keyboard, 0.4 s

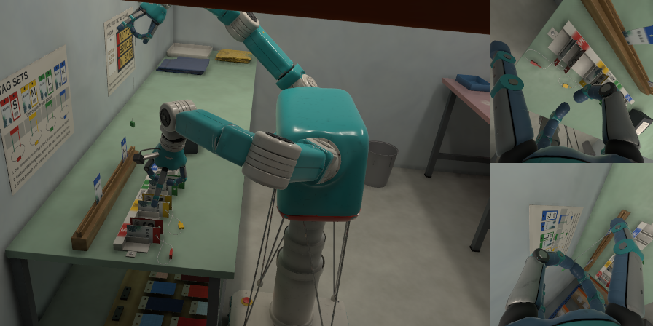R -317 322 1415, -62 77 -16, 73 48 -50, 0, tips 0 -6 111, 76 0 122, 0 6 111, -75 0 122. L -161 602 1010, -19 96 18, -98 -21 6, 13, tips 0 13 111, 96 0 109, 0 -13 111, -96 0 109. Base. Camera 788, 4 46 89, 100 -8 0

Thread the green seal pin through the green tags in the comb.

R> d74 r1 s89 i2 q6 l1 L> x1
